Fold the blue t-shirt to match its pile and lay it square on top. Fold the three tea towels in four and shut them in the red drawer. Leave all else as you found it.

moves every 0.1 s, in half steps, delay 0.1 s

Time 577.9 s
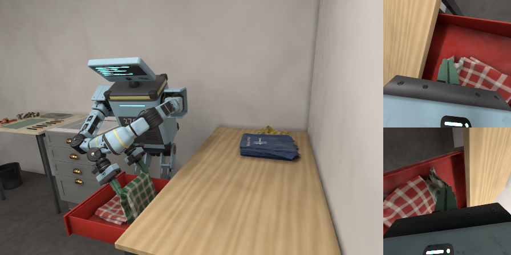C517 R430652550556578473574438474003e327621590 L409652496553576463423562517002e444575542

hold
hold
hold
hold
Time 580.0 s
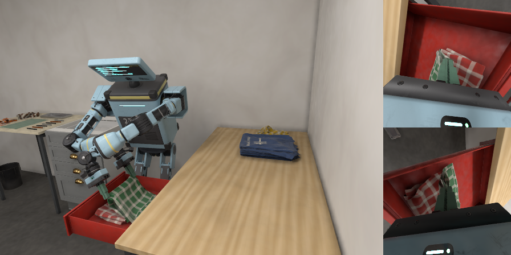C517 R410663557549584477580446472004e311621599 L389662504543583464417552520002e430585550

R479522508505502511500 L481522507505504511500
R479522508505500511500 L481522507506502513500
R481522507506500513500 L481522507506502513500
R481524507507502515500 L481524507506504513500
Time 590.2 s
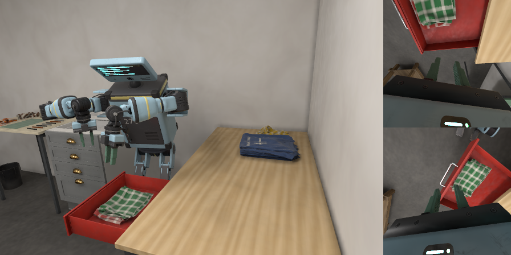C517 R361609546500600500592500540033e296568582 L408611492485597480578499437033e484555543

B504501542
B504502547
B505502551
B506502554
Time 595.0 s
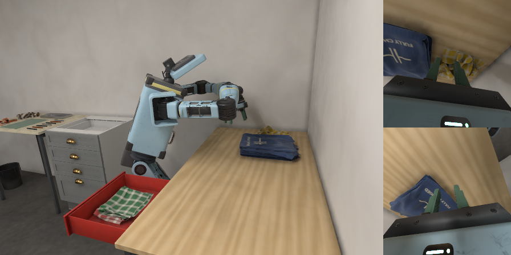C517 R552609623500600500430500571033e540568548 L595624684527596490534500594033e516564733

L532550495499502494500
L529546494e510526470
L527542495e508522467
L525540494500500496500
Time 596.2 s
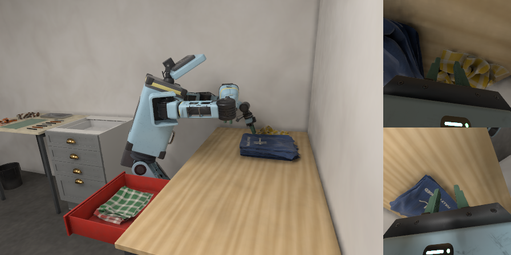C517 R552609623500600500430500571033e540568548 L611651681532594488536500593033e521584709

hold
hold
hold
hold
L502508499
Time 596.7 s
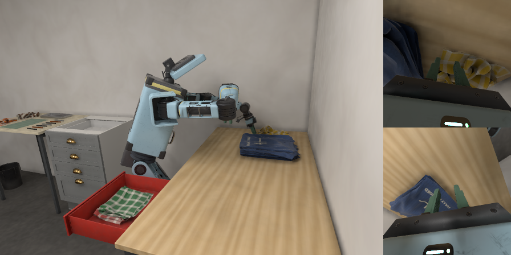C517 R552609623500600500430500571033e540568548 L611651680532594488535500594033e521584709

L502516499500502500500
L501518497500504500500
L502518499500504500500
L502520499500504500500
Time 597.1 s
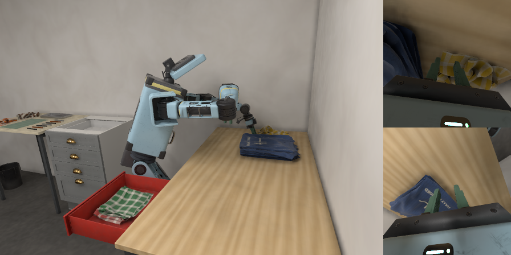C517 R552609623500600500430500571033e540568548 L611654680532594487537500593033e520586706

L502518499500504500500
L502510499
hold
L500500500
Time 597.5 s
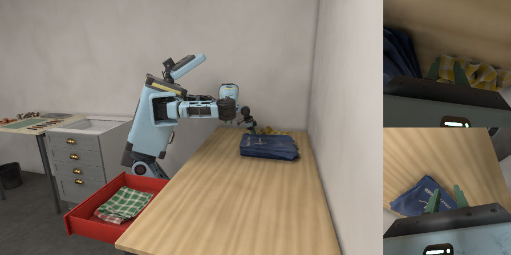C517 R552609623500600500430500571033e540568548 L612657680532594486539500592033e520588700

hold
hold
L500502500
L502504499
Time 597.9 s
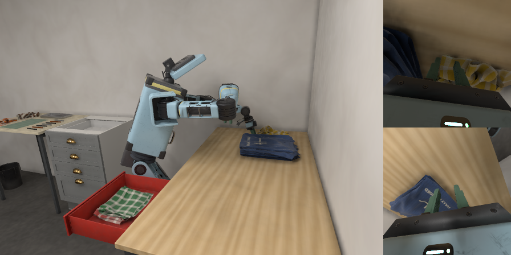C517 R552609623500600500430500571033e540568548 L612657680532594486539500592033e520588700

L502506499
L501506497
L500506500
hold
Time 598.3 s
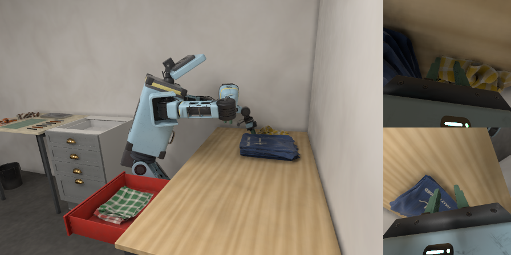C517 R552609623500600500430500571033e540568548 L612659680532594486539500592033e520589696

hold
hold
L500502500
L500504500
L499504498
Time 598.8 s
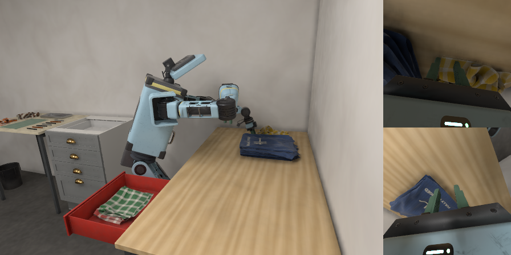C517 R552609623500600500430500571033e540568548 L612659680532594486539500592033e520589695

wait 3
L500504500
L500504500500500500500
L497506499
hold
hold
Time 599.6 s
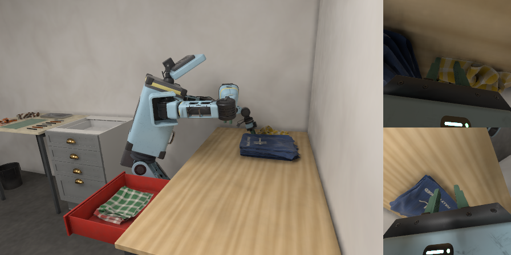C517 R552609623500600500430500571033e540568548 L612659680532594487539500592033e520590695

hold
L498506497500500500491
L499506494e501502513
L496506490498500501491e500502523
L495506491e500502523
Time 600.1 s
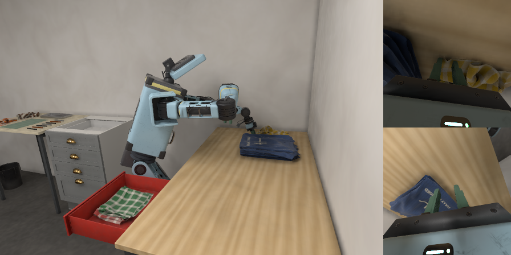C517 R552609623500600500430500571033e540568548 L612659679533594487539499592018e520589697

L494506490498500501493e499504517
L495506491e499504514
L495506491498500501496
L495506491
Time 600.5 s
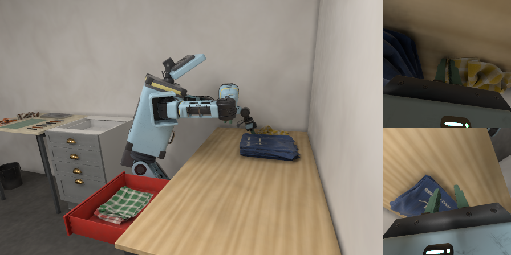C517 R552609623500600500430500571033e540568548 L611659677533594487539500592003e520590701

L497506495500500500497
hold
hold
hold
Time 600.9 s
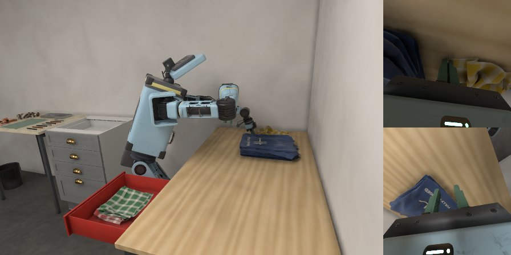C517 R552609623500600500430500571033e540568548 L611659677533594487539499592002e520589702

hold
R505502504500498500500 L497500499499502503500
R507504507500494500500 L494496501500502504500
R508504509498492501500 L493490504
R508504509498492501500 L494488509501500502500
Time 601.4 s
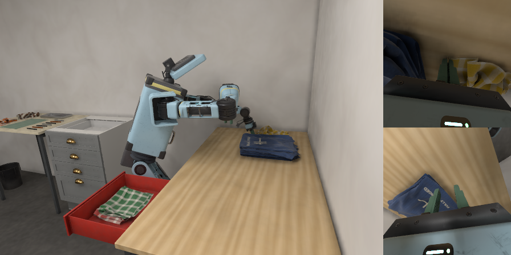C517 R553610624500600500427500569033e540569549 L610658677531594487540500592002e520589704

R509504511500492500500 L490490511499500503500
R509506511500492500500 L487492510500500504500
R508506509500492500500 L483494515502502503500
R508506509502492499500 L481494519502502503500
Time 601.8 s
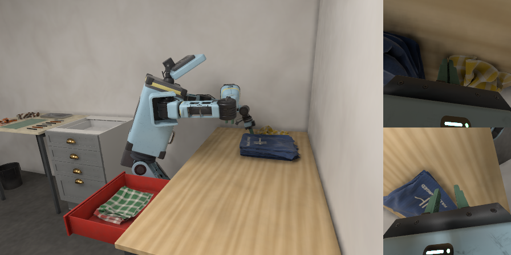C517 R555611626500600500423500564033e541569552 L607656680529595487540500592002e520587711

R509506511502490499500 L475494525500502504500
R510506513502490499500 L470494528500504504500
R510506513503490498500 L465496531500506504500
R507506512503488498500 L463496532502506503500e485484560
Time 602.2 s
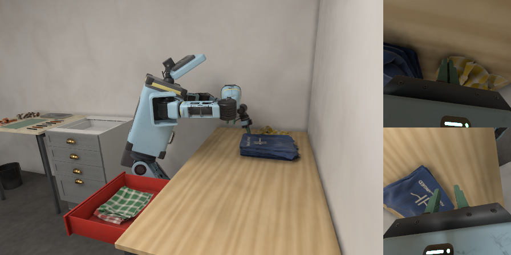C517 R557612629501600502419500558033e542570553 L601655686526596487543500590002e518586724

R507508512502488496500 L460498531503504505500
R509508511502490496500 L459498532501504506500
R509508511502490499500 L459500529500506504500
R508508514502488499500 L460500527500506504500
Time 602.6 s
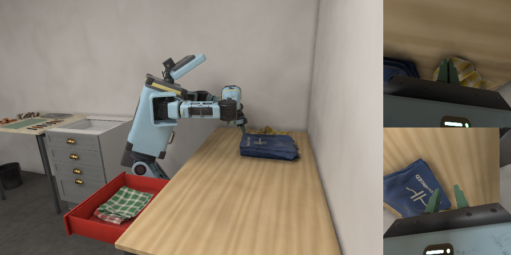C517 R559614631502600504414500551033e542571555 L592654693523597488546500589002e514583736

R508508514502488499500 L460500522503504505500
R509506511502490499500 L460500520503504505500
R509506511503490498500 L462500518500504504500
R510506513503490498500 L462500518500506504500
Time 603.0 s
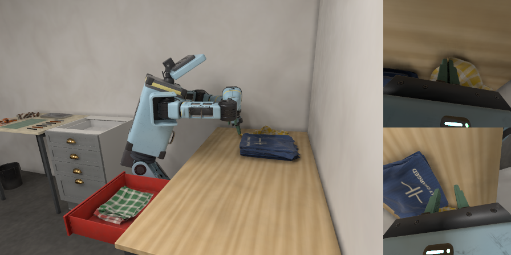C517 R561615634503600506410500543033e543572556 L583654698519598489549500587002e509582745

R508506514502490499500 L460500520502506503500e481488530
R507508512502490499500 L459502518503504505500
R507508512502490499500 L459500518503504505500
R507508512502490499500 L458502516502504503500
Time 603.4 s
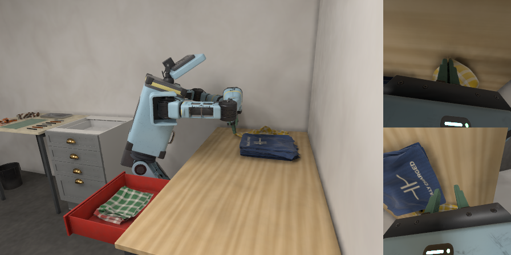C517 R563617636503600507407500537033e543573558 L575654701516598490552500586002e506580750

R508506514502490499500 L459500518502504503500
R508508514503488501500 L459502518501504506500
R508508514503488501500 L458502516501504506500
R509506511502490499500 L459500513502504503500
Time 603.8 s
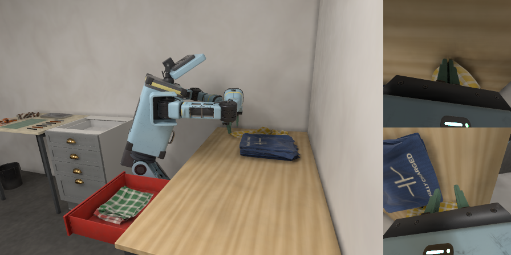C517 R564619639502600509404500529033e543574560 L566654705513599491554501584002e501579756

R504504507 L475500508
hold
hold
hold
